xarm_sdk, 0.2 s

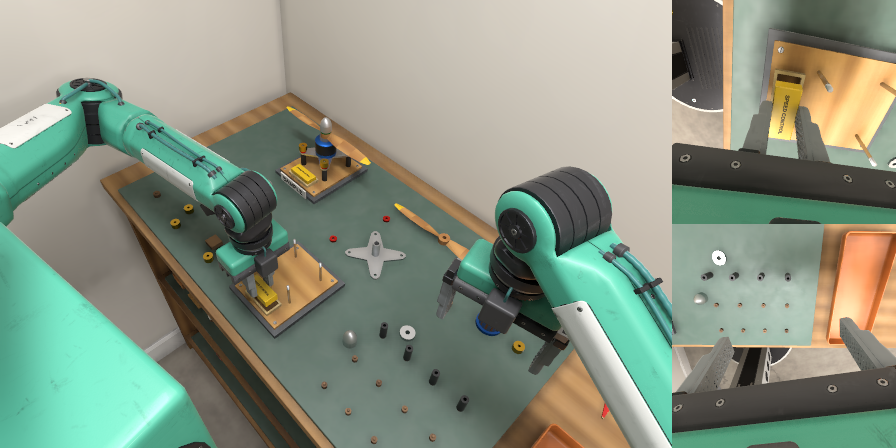R 445 -289 268, 0 0 -100, 1 -100 0, 110. L 410 85 79, -1 0 -100, 98 -18 -1, 25. Base. Camera 109 -305 769, 54 40 -74, 61 -79 1
right.set_servo_cartesian([444.7, -289.2, 267.8, 179.9, 0.2, 0.4])
right.set_gripper_position(850)
left.set_servo_cartesian([410.4, 84.8, 79.2, -179.7, -0.1, 79.5])
left.set_gripper_position(192)
base.move(0.0, 0.0, 0.0)

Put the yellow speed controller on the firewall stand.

right.set_servo_cartesian([444.7, -288.9, 267.8, 179.9, 0.2, 0.4])
left.set_servo_cartesian([411.0, 85.8, 79.7, -179.6, -0.2, 79.5])
left.set_gripper_position(0)
base.move(0.0, -0.1, 0.0)
